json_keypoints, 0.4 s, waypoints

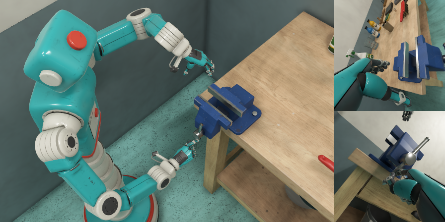R 376 -1 846, 41 66 -63, 61 32 73, 0, tips 22 52 62, 6 77 77, 3 27 42, -6 25 39, -15 25 36. L 397 115 1099, 0 0 -100, -100 0 0, 63, tips 10 8 81, 14 -69 82, 3 -70 83, -8 -70 80, -19 -69 68. Camera 385 -543 1909, -8 54 -84, 100 5 -6
{"right": {"points": [327.2, -80.1, 921.5, 369.9, -4.1, 838.5, 382.1, 2.3, 853.0], "thumb": [21.8, 51.6, 62.4], "index": [6.3, 77.3, 76.8], "middle": [3.5, 26.5, 42.1], "ring": [-6.4, 24.5, 38.9], "little": [-14.6, 24.9, 35.7]}, "left": {"points": [397.4, 114.7, 1218.9, 355.3, 115.1, 1099.1, 438.7, 115.2, 1098.8], "thumb": [9.9, 7.6, 81.3], "index": [13.9, -69.4, 82.1], "middle": [2.7, -69.7, 82.7], "ring": [-8.3, -70.2, 80.2], "little": [-18.6, -68.6, 67.6]}}

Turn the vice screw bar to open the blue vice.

{"right": {"points": [305.8, -62.1, 967.8, 350.7, 26.0, 899.2, 360.5, 31.6, 915.7], "thumb": [21.7, 52.5, 62.4], "index": [18.5, 63.6, 82.4], "middle": [3.8, 26.9, 42.7], "ring": [-6.5, 24.5, 39.1], "little": [-14.6, 24.6, 35.6]}, "left": {"points": [394.2, 118.6, 1219.6, 352.3, 118.7, 1099.6, 435.7, 118.8, 1099.5]}}
